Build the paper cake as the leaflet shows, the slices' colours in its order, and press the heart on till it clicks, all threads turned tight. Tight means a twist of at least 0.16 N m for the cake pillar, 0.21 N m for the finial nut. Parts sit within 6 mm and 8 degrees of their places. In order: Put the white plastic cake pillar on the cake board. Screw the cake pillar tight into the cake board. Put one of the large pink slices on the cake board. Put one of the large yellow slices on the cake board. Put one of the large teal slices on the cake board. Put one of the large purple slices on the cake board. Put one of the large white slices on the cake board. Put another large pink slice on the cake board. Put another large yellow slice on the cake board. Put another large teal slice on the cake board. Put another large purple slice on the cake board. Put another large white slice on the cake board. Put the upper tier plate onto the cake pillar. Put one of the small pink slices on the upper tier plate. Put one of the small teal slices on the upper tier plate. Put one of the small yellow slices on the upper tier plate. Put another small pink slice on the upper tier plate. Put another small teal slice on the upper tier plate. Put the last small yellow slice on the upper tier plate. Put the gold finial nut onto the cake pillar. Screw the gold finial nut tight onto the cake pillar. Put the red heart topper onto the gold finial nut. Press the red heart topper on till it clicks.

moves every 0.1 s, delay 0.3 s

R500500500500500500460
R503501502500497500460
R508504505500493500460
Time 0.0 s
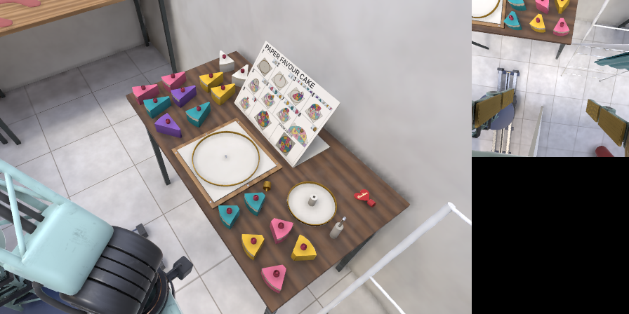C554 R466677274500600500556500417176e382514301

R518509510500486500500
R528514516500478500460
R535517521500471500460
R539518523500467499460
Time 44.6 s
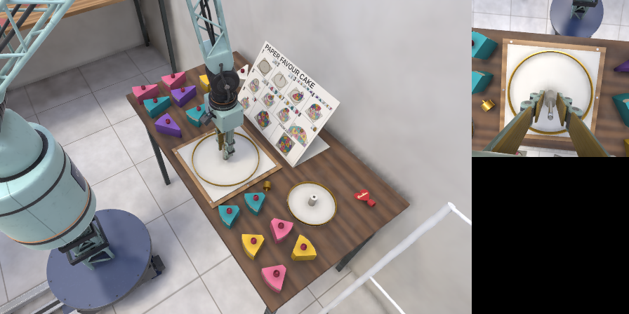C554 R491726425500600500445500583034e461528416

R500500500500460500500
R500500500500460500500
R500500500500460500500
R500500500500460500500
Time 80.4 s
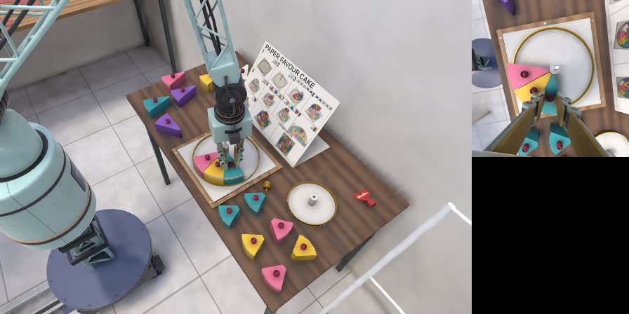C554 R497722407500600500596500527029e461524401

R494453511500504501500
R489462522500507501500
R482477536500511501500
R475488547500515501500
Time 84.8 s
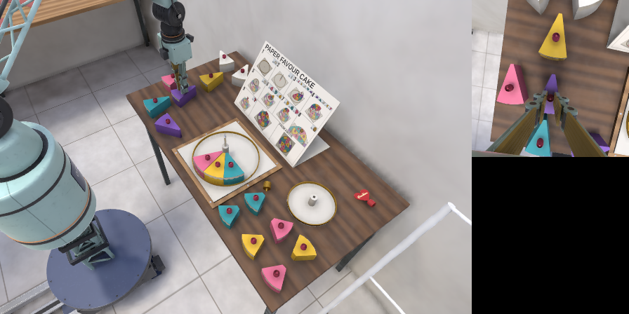C554 R443725510500600500559500419018e419529480

hold
R500492500
R501483498
R506472493500496500500
R513469486500492500500
R523472476499486501500
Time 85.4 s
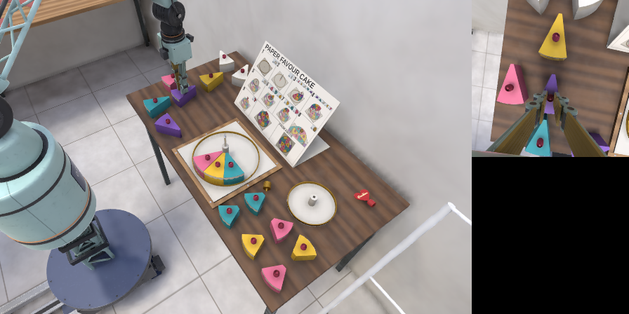C554 R443723510500600500559500419018e418526478

R531480467499481501500
R538489461499477500500
R542492457499475499500
R543494455499473499500
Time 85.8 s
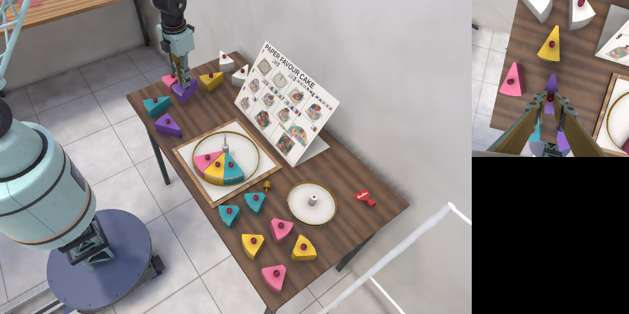C554 R450711503500600501571501430018e420517466

R543494455499473499500
R543494455498473499500
R543494455498473498500
R544495455498473498500
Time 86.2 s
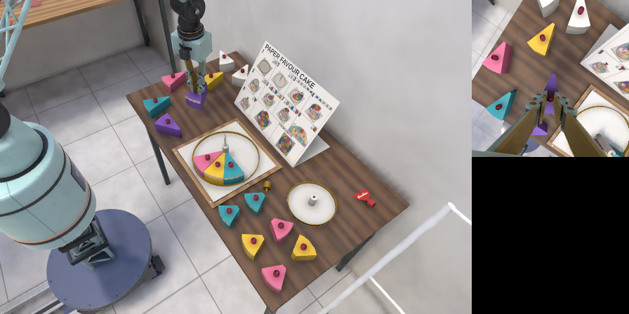C554 R467708485499600502592502461018e431515451

R543495455499473498500
R541494454499474499500
R538494452498474498500
R534495450498474498500
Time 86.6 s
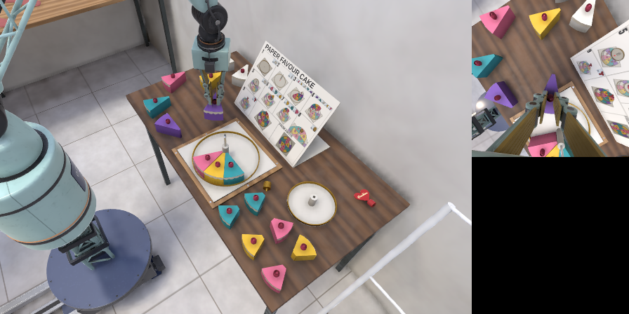C554 R485705466499600501600501500018e441515436

R530495449498474498500
R525494447498474499500
R520495445498475499500
R514498447499478499500
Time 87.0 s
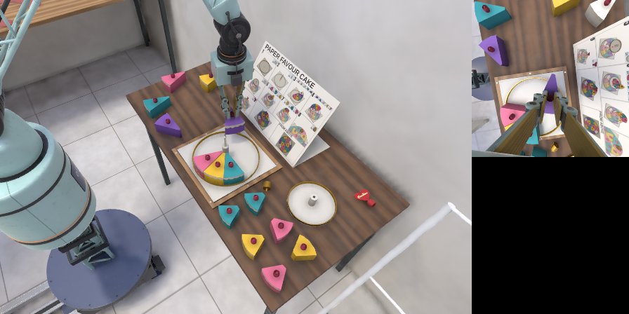C554 R501702445499600502592500538018e447515421

R510502451499480499500
R506505461498484499500
R504506471498489499500
R502507483498493499500
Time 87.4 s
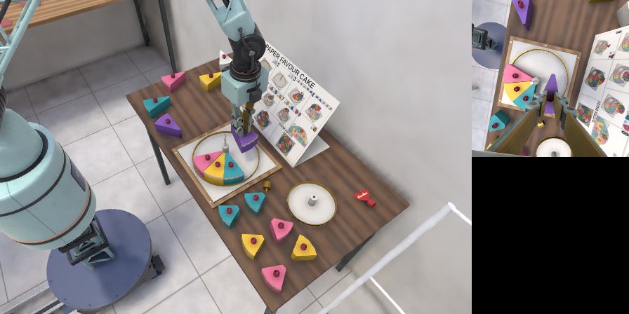C554 R508701423499600502574499568018e451514406

R501507491
R500505498498499500500
hold
hold
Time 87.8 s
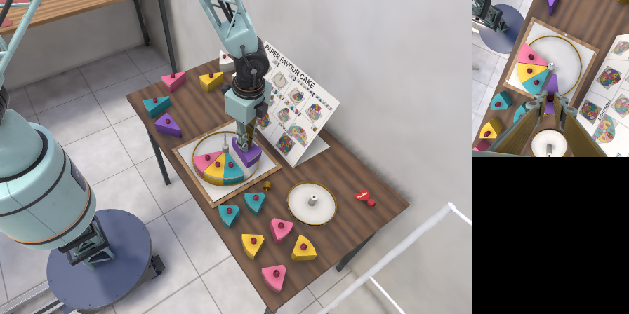C554 R510703412500600501562499578018e453516401

R499504501500499500500
R499509501500498500500
R497516502500497500500
R496521503500496499500
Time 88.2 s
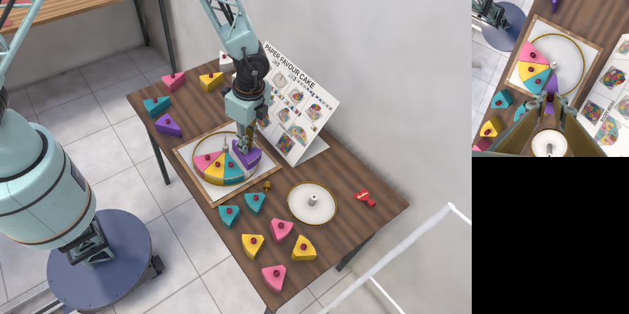C554 R510704412500600500562500579018e454516402

R495523503500496499500
R494522503
R495518502
R496516502
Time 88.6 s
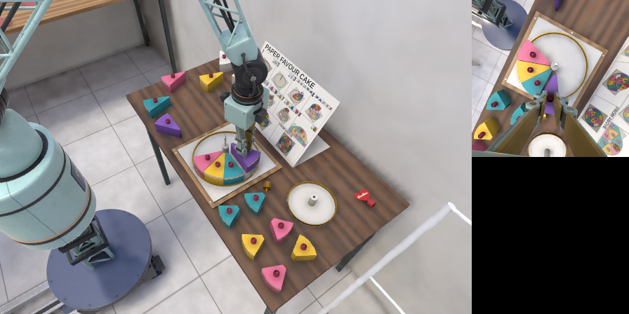C554 R508712413500600500558500582018e459522404

R498512500
R500509500
R500506500
R500505500500500500511
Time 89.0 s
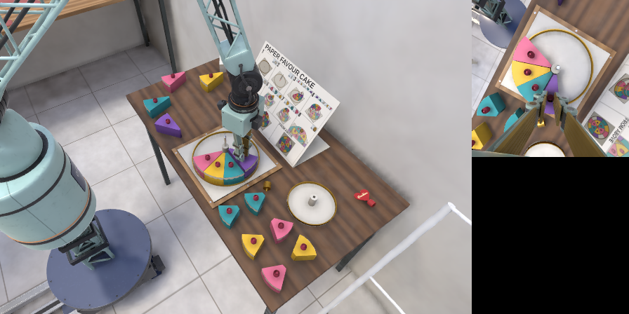C554 R506720414500600499557500582018e462526405

hold
hold
hold
hold
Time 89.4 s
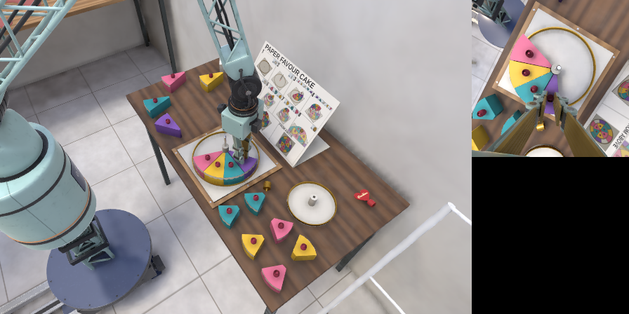C554 R507722414500600500557500582019e464528405

hold
R500492500
R500481501
R499468506500501500500
